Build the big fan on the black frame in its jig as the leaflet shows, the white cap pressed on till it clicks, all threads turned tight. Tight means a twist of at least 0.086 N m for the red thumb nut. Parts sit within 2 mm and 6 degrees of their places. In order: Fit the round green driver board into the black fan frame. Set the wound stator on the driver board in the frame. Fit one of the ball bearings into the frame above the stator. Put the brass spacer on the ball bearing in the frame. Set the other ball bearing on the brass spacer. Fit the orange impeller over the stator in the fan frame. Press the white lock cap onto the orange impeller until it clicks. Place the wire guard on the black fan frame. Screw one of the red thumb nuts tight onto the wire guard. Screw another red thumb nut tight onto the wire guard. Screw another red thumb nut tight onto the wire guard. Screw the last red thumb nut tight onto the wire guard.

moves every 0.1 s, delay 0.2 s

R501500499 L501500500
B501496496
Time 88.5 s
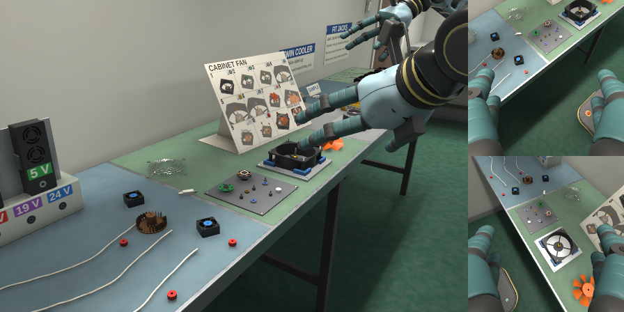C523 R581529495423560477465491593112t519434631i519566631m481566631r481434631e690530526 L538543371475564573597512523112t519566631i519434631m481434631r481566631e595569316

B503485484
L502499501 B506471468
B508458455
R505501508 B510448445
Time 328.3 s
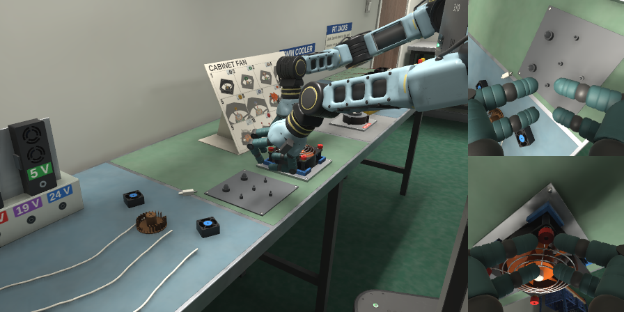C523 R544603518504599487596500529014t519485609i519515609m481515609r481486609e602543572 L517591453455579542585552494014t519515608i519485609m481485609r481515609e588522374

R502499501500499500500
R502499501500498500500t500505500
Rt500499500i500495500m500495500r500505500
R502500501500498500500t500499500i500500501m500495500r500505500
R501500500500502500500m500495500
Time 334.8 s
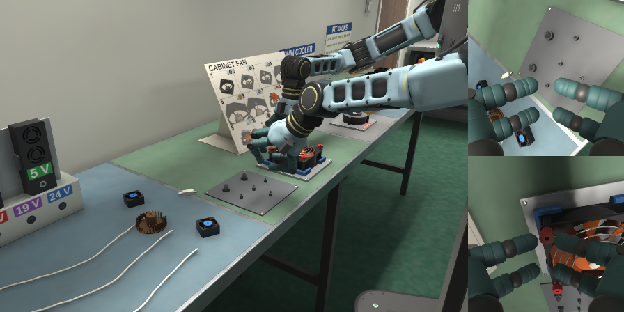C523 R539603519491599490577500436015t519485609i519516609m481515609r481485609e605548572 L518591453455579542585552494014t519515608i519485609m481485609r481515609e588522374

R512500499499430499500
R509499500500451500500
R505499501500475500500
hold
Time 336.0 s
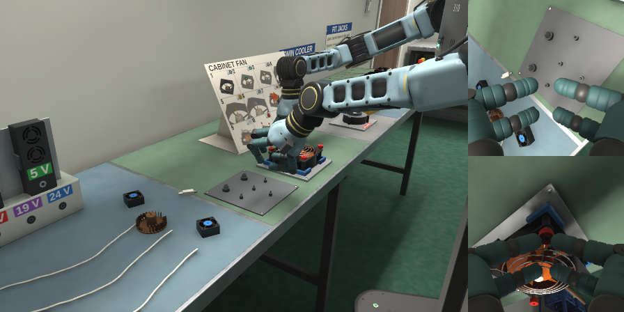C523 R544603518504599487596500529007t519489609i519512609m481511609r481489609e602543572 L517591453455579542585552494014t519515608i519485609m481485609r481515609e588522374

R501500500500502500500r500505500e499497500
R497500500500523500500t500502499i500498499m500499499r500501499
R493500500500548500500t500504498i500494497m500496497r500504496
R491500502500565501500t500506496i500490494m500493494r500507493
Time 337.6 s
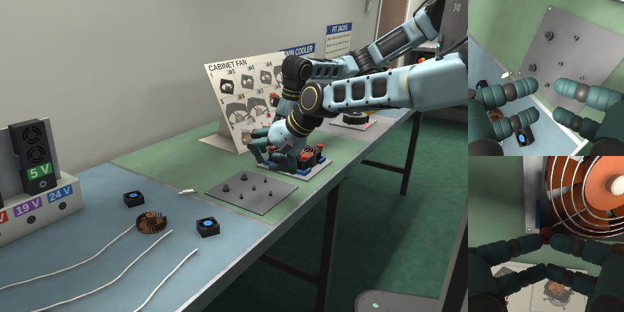C523 R539603526489599509438500422006t519489609i519511609m481506608r481495608e607553567 L517591453455579542585552494014t519515608i519485609m481485609r481515609e588521374

R513499503501574500500
R513499501501574500500
R513499498501574500500
R512500496500574501500
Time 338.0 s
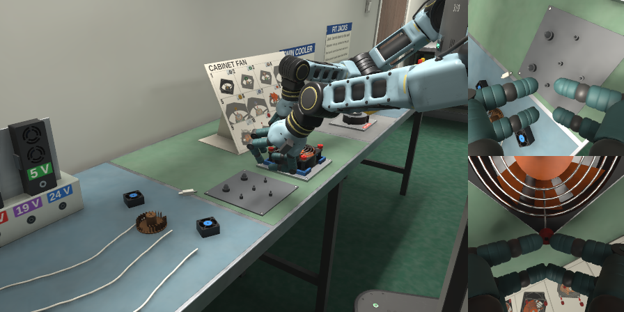C523 R542603528500599514400500499006t519489609i519511609m481506608r481495608e608557561 L517591453455579542585552494014t519515608i519485609m481485609r481515609e588522374

R511500494500574501500
R509499492500574501500
R507499490500574500500e505507477
R504499489500574500500
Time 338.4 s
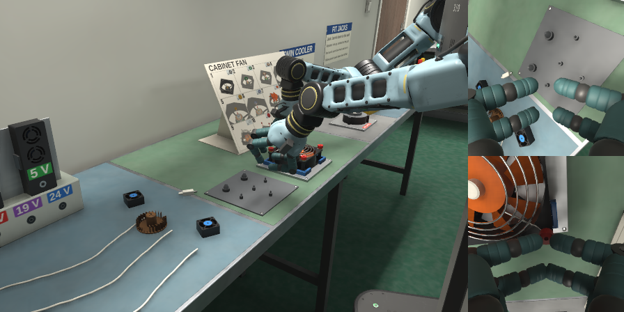C523 R546603526511599509437500577006t519489609i519511609m481506608r481495608e609561553 L517591453455579542585552494014t519515608i519485609m481485609r481515609e588522374

R502499489501574500500
R499499489501574500500
R497500490501570500500
R497500494500549500500
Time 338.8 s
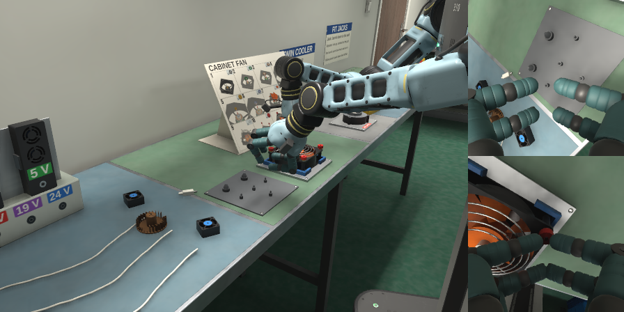C523 R547603522514599499510500600006t519489609i519511609m481506608r481495608e612564544 L517591453455579542585552494014t519515608i519485609m481485609r481515609e588521374

R499500497500526501500
hold
hold
hold
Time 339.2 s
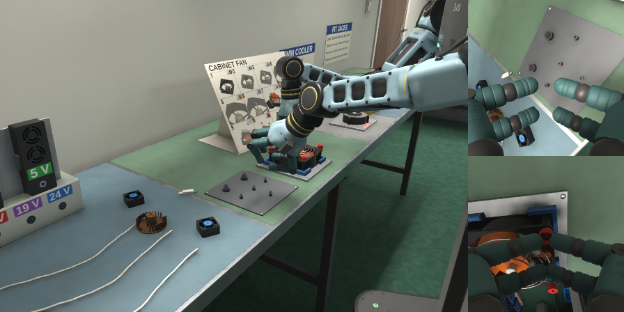C523 R546603520511599491569500573006t519489609i519511609m481506608r481495608e614565537 L517591453455579542585552494014t519515608i519485609m481485609r481515609e588521374

R502499500500498500500t500505497i500492495m500495496r500505496
Rt500502499i500497499m500498499r500502499
R502499501500497500500t500499500i500501500m500501500r500499500
R502499501500493500500t500496500i500503500m500503500r500497500
R503500504500473500500t500495500i500505500m500505500r500495500
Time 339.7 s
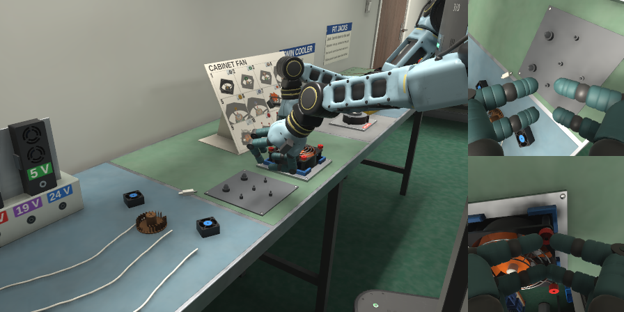C523 R546603520511599491569499573006t519489609i519511609m481506608r481494608e614565537 L517591453455579542585552494014t519515608i519485609m481485609r481515609e588521374

R504500507500451500500t500497500i500503500m500507500r500493500e492495521
R505500511500435500500
R504499513499429500500m500504501r500496501
R502499513499427499500
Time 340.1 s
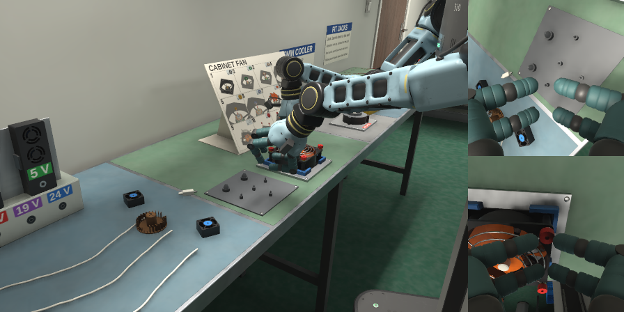C523 R546603520512599493555499584013t519485609i519514609m481510608r481491608e613565540 L518591453455579542585552494014t519515608i519485609m481485609r481515609e588522374

R499499512499427499500
R496500511499427499500r500499500
R494500510499427500500
R492499508499427500500
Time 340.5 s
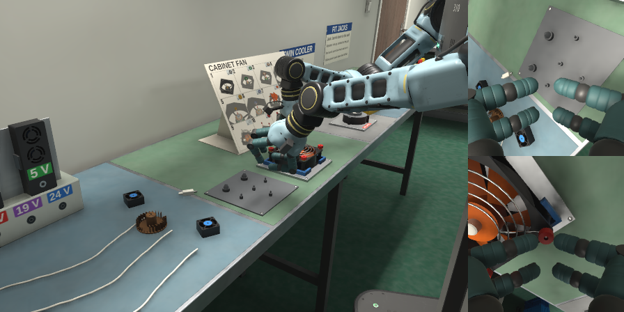C523 R547603525513599506463499593014t519485609i519515609m481514609r481486609e610562549 L517591453455579542585552494014t519515608i519485609m481485609r481515609e588522374

R491499506499427500500e493487524
R491499504500427499500e494486523
R491500502500427499500e495486522
R491500499500427500500
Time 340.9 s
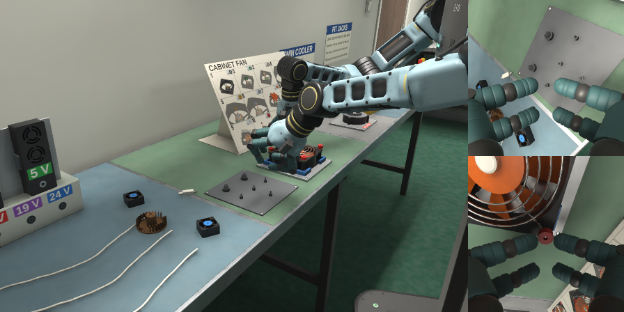C523 R544603527504599514405500531014t519485609i519515609m481514609r481485609e608559557 L517591453455579542585552494014t519515608i519485609m481485609r481515609e588522374

R491500496499426500500
R492499494499426500500
R493499492499427499500
R495499491500427500500
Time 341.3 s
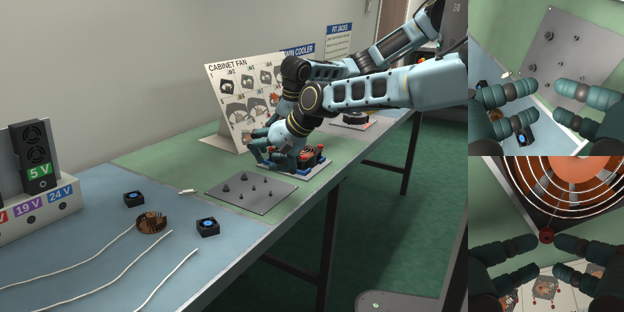C523 R540603527492599512416500446014t519485609i519515609m481514609r481485609e607554564 L517591453455579542585552494014t519515608i519485609m481485609r481515609e588521374

R498499490500427500500
R501499490499427500500
R503499489499427499500
R506500490499427500500
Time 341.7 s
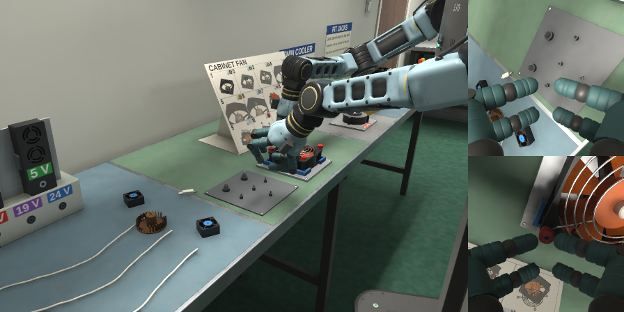C523 R537603524486599502488501401014t519485609i519515609m481514609r481485609e606550569 L517591453455579542585552494014t519515608i519485609m481485609r481515609e588521374

R508499491500426500500
R510499493500426500500
R510499495500430500500
R508500498499451500500
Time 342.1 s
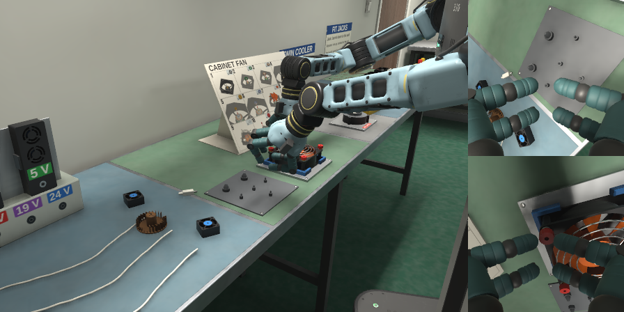C523 R539603520490599491569500428014t519485609i519515609m481514609r481485609e605547572 L517591453455579542585552494014t519515608i519485609m481485609r481515609e588521374

hold
hold
R502499501500498500500
hold
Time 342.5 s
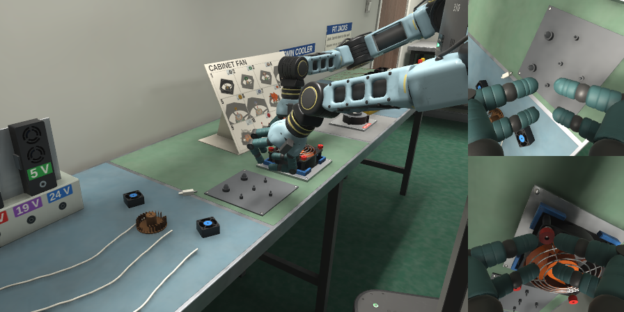C523 R541603518498599486599500484014t519485609i519515609m481514609r481485609e603544573 L517591453455579542585552494014t519515608i519485609m481485609r481515609e588521374

hold
Rt500505500i500495500m500495500r500505500
R501500500500499500500
R501500500500498500500t500505500i500495500m500495500r500505500
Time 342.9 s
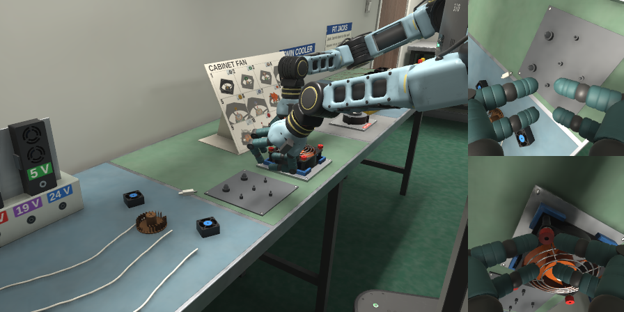C523 R542603518498599486599500485014t519485609i519515609m481514609r481485609e603544573 L518591453455579542585552494014t519515608i519485609m481485609r481515609e588521374

R501500500500498500500t500505500i500501500m500495500r500505500
R501500501500498500500t500501500i500501500m500495500r500505500
R501500501500502500500t500500499m500495500r500505500
R499500502500522500500t500502498i500496498m500498498r500502498
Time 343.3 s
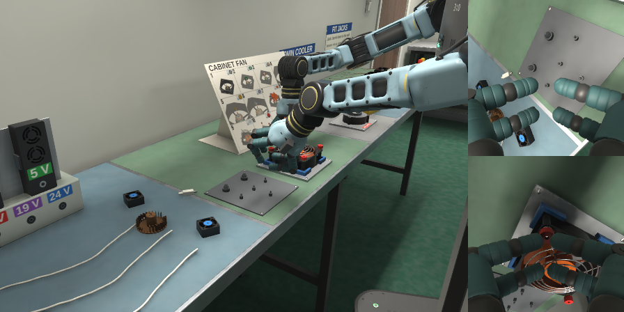C523 R541603518498599487599500487006t519491610i519512610m481508609r481491609e603544572 L518591453455579542585552494014t519515608i519485609m481485609r481515609e588521374

R495500504500546500500t500506496i500490494m500493494r500507494
R493500506500563500500t500510493i500485489m500488489r500512489
R493500507500569501500t500511492i500484488m500487489r500513489
R494500509500571501500i500484487
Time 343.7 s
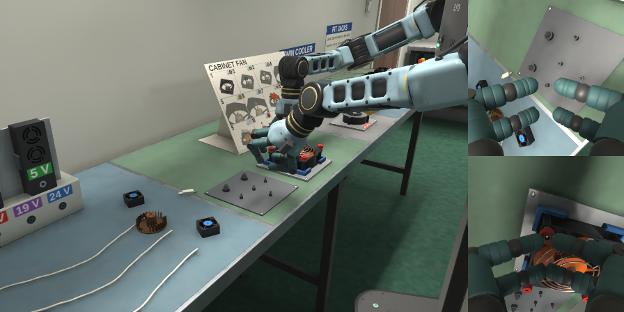C523 R540603519495599488590500457006t519490609i519512609m481505608r481494608e604545572 L517591453455579542585552494014t519515608i519485609m481485609r481515609e588521374

R496500510500571501500m500489490r500511490e502507495
R498500511500571501500
R500500511500571501500
R503500511500571501500
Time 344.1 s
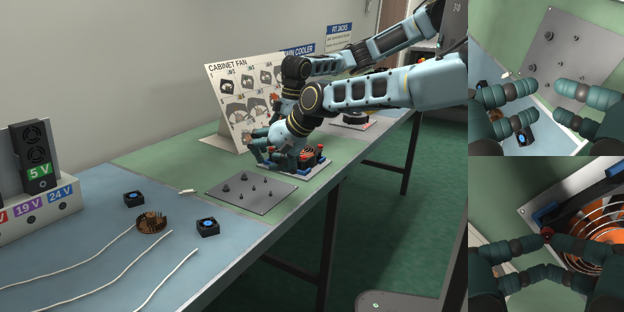C523 R538603522487599497527500404006t519491609i519512609m481505607r481495607e605548571 L518591453455579542585552494014t519515608i519485609m481485609r481515609e588521374

R505500511500571500500
R507500510500571500500
R509500508500571500500
R511500506501571501500
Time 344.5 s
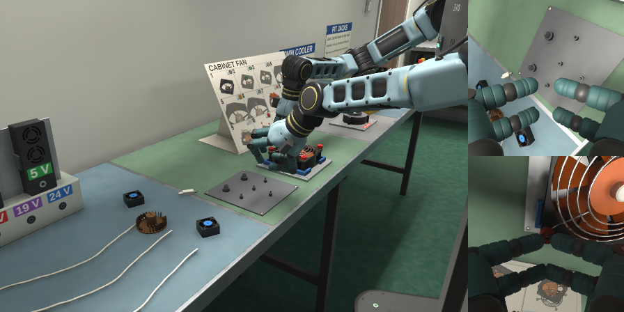C523 R538603526489599507446500416006t519491609i519512609m481505607r481495607e606552568 L517591453455579542585552494014t519515608i519485609m481485609r481515609e588522374

R512500504501571500500
R512500502501571500500
R512500500500571500500
R512500497500571501500
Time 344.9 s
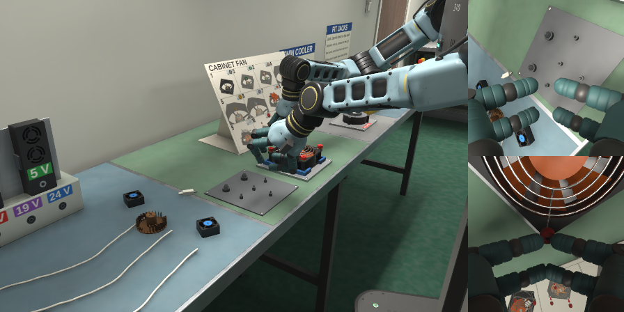C523 R542603528498599514401500485006t519491609i519512609m481505607r481495607e607556562 L518591453455579542585552494014t519515608i519485609m481485609r481515609e588522374

R511500495501571500500
R509500493501571500500e503508479
R508500492500571500500e504507479
R505500491500571500500e505507479
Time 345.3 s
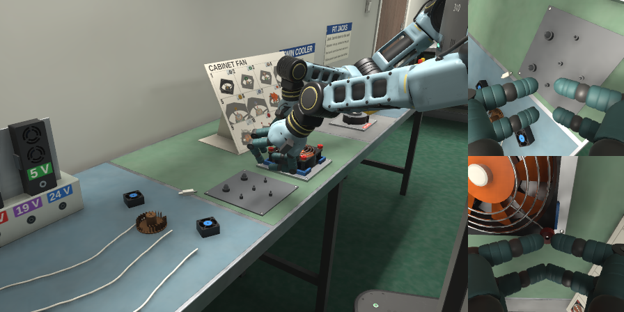C523 R546603526509599511424500565006t519491609i519512609m481505607r481495607e609560555 L518591453455579542585552494014t519515608i519485609m481485609r481515609e588522374

R504500491500568500500
R502500494501548500500
R502500497501525500500
hold
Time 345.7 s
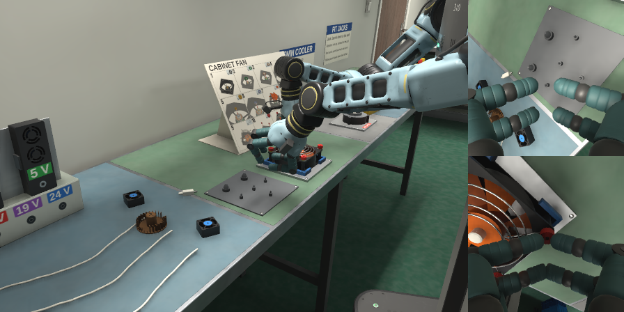C523 R547603523514599500496500600005t519491609i519512609m481505607r481495607e611563547 L517591453455579542585552494014t519515608i519485609m481485609r481515609e588522374

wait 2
Rt500508494i500488491m500491493r500509493
Rt500503498i500496497m500497498r500503498
Rt500499500i500501500m500501500r500499500
Rt500496500i500504500m500503500r500497500
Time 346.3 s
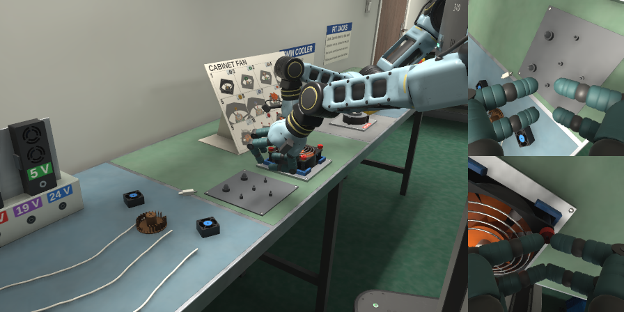C523 R547603522514599499509500600005t519491609i519512609m481505607r481495607e611564545 L517591453455579542585552494014t519515608i519485609m481485609r481515609e588522374

Rt500494500i500506500m500505499r500495499
Ri500504500m500507500r500493500
Ri500501500m500507501r500494501
Ri500499500
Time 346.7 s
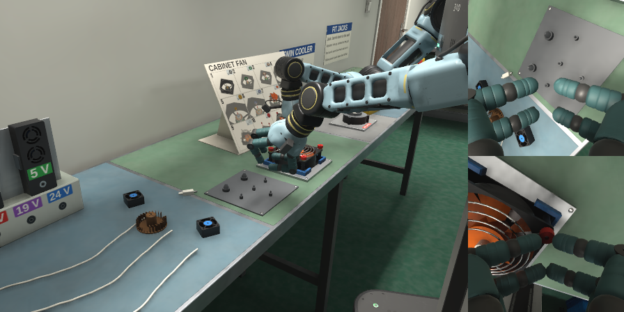C523 R547603522514599499509499600012t519487609i519515609m481508608r481492608e611564545 L517591453455579542585552494014t519515608i519485609m481485609r481515609e588522374

Rr500498501
Ri500499500
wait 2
R501489501499500501500t500490501i500510501m500511501r500488501e496496510
R501479501499500503500t500489502i500511502m500512502r500488502e493492523
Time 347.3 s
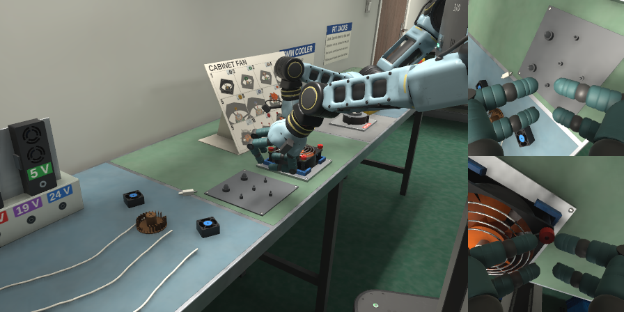C523 R547603522514599499509499600015t519485609i519515609m481515609r481486609e611564545 L517591453455579542585552494014t519515608i519485609m481485609r481515609e588522374

R502470502496501509500t500491501e500497528
R503465503493501515500e510504526
R504463504490501521500
R504461505489501524500
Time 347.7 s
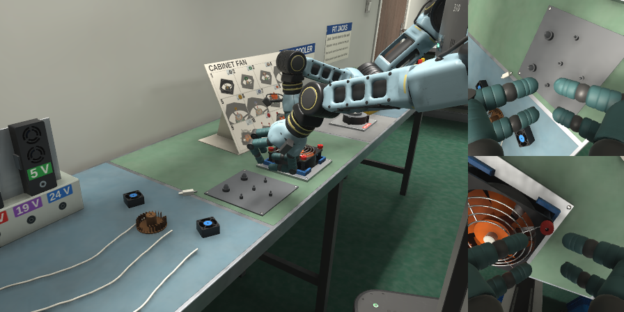C523 R547597522510599498509501600034t519475611i519524611m481525610r481476610e611562551 L517591453455579542585552494014t519515608i519485609m481485609r481515609e588522374

R504461508489500526500
R504463512489500526500
R503470519490501525500
R503479525491501522500
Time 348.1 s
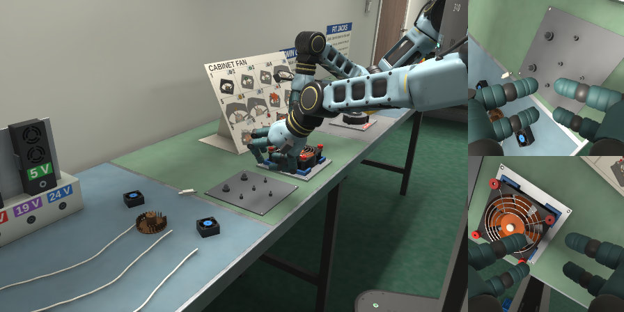C523 R547584523483598486508516598036t519474611i519526611m481526611r481474611e619567558 L518591453455579542585552494014t519515608i519485609m481485609r481515609e588522374

R502489528493501516500
R501495527496500510500
R500498518498500506500
R501500509
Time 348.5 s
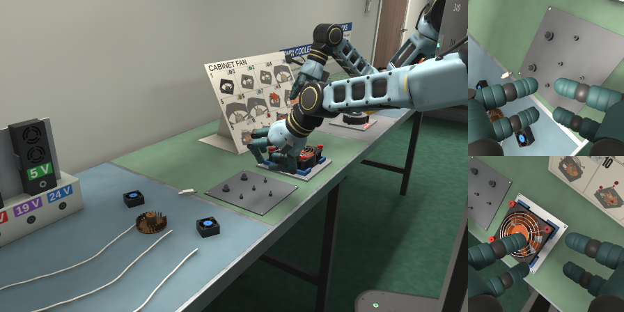C523 R548576530458588476503528596036t519474611i519526611m481526611r481474611e630571564 L518591453455579542585552494014t519515608i519485609m481485609r481515609e588522374

R501500503
hold
hold
hold
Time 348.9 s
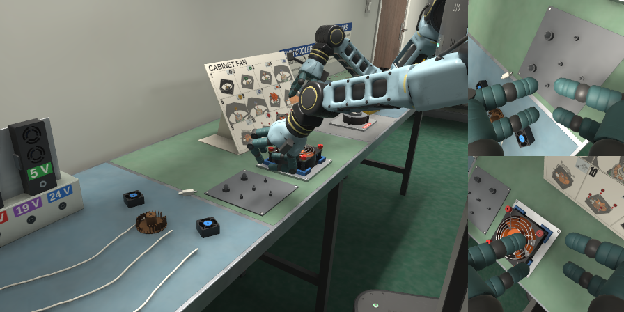C523 R547575535454585474501530595036t519474611i519526611m481526611r481474611e634572567 L517591453455579542585552494014t519515608i519485609m481485609r481515609e588522374

hold
hold
hold
hold
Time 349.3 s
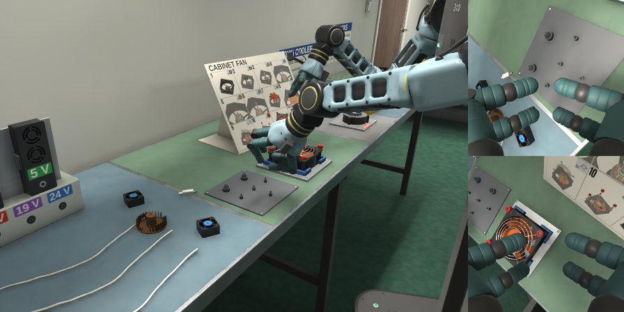C523 R547575535454585474501530596036t519474611i519526611m481526611r481474611e634572567 L518591453455579542585552494014t519515608i519485609m481485609r481515609e588522374

hold
hold
hold
hold
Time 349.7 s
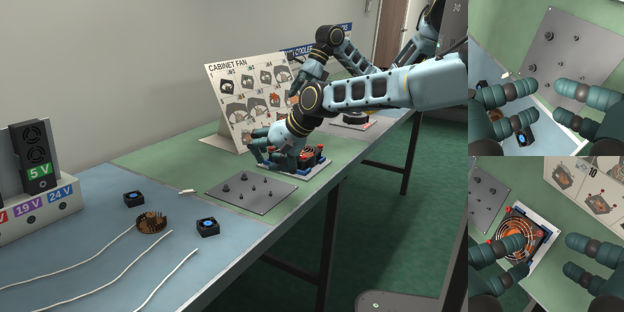C523 R547575535454585475502530596036t519474611i519526611m481526611r481474611e634572567 L518591453455579542585552494014t519515608i519485609m481485609r481515609e588522374

done
